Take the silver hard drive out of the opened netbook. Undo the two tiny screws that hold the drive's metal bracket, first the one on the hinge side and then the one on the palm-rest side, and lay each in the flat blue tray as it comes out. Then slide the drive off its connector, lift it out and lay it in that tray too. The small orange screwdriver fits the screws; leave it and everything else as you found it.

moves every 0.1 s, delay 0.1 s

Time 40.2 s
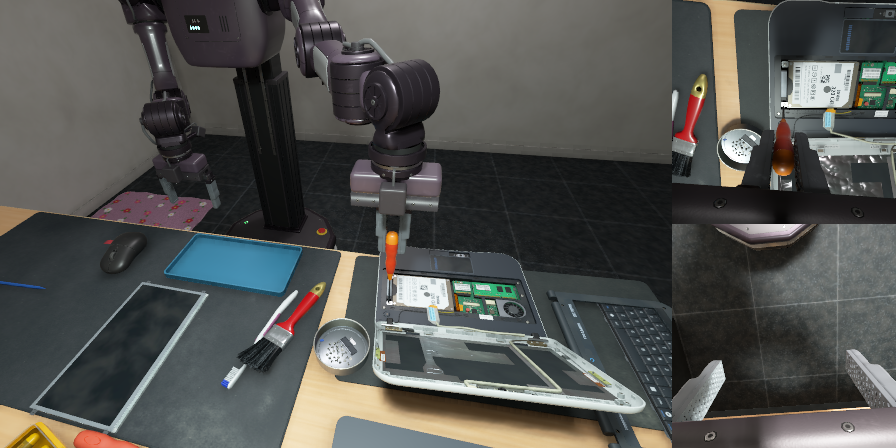C538 R409616420500600500597500478110e374581501 L520584340502600493599498489017e493533430

L498500502499442504500
L498500503499441504500e499486496
L499500503499441504500e499497500
L500499503499442503500e501499500
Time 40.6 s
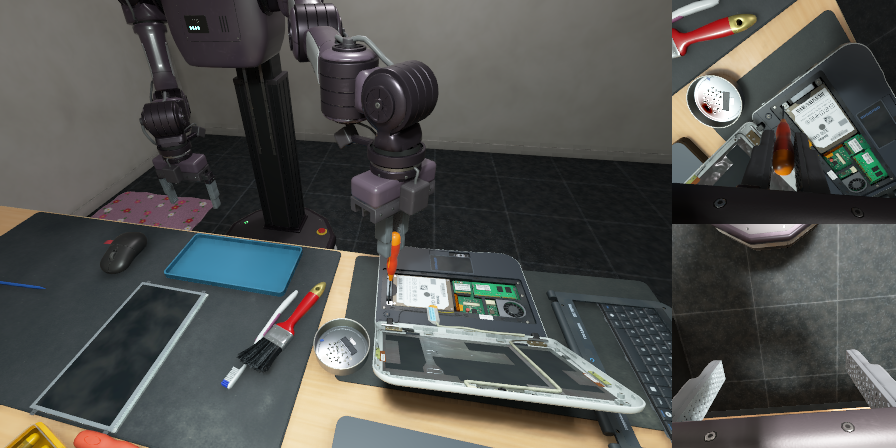C538 R409616420500600500597500478110e374581501 L519584340501600493571504571017e491525428

L500499503499442503500e501498500
L500499503499441503500e501498500
L500499503499441503500e501498500
L500499504499442503500e501497499
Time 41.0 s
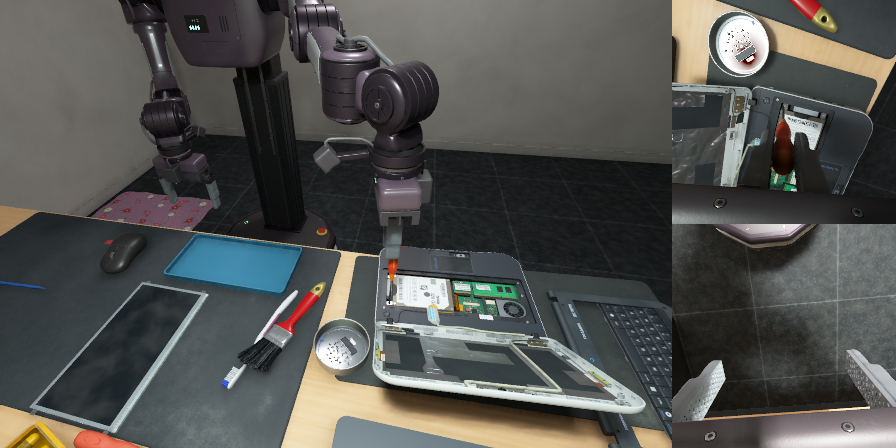C538 R409616420500600500597500478110e374580501 L519584340501600493489507599017e491525428

L500499504499442503500e501497499
L499498504500445503500e500497500
L499495504500466502500
L499492505500492500500
